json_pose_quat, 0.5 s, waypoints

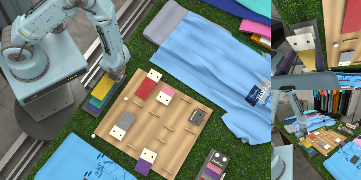R 291 293 835, 1 0 -100, 89 46 1, 57. Base. Camera 849 3 2179, -32 22 -92, 52 85 2
{"arm": {"position": [0.291, 0.293, 0.835], "rotation": [0.003, 0.519, 0.855, 0.003], "gripper": 0.057}, "base": [0.000, 0.000, 0.000]}

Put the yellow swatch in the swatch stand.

{"arm": {"position": [0.291, 0.293, 0.828], "rotation": [0.001, 0.524, 0.851, 0.002], "gripper": 0.048}}
